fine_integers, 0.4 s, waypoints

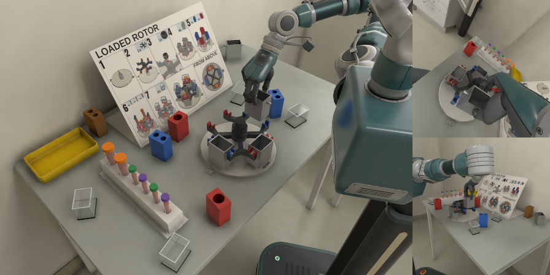R 295 -268 954, -1 0 -100, 51 86 -1, 40, tips 14 19 124, 23 73 125, 6 74 125, -10 43 55, -22 42 50. Base. Camera 263 551 1583, 17 -69 -71, -97 -23 -1
29475,-26787,95383,-8262,-30244,76,4004,1427,1858,12432,2316,7345,12523,596,7378,12528,-988,4278,5547,-2192,4192,5041,0,0,0

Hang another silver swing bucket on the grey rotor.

29525,-26833,94266,-8392,-30200,61,2518,1632,5059,11535,2170,5749,12121,618,5782,12002,-998,4298,5516,-2124,4108,5086,-5,-7,-1
